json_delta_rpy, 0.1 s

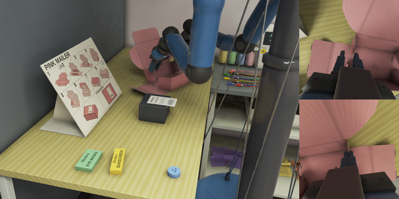R 586 -107 75, 30 7 -95, 23 -97 0, 2. L 495 122 103, 49 4 -87, 21 -98 7, 26. Base. Camera -668 979 617, 73 -53 -43, -57 -82 3

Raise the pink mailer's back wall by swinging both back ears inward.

{"right": {"position": {"x": -9.7, "y": -2.1, "z": -4.3}, "rotation": {"roll": 1.6, "pitch": -7.4, "yaw": -0.1}, "grip": 0.00}, "left": {"position": {"x": -11.5, "y": 20.5, "z": -0.2}, "rotation": {"roll": -2.0, "pitch": 3.9, "yaw": -0.6}, "grip": 0.13}}
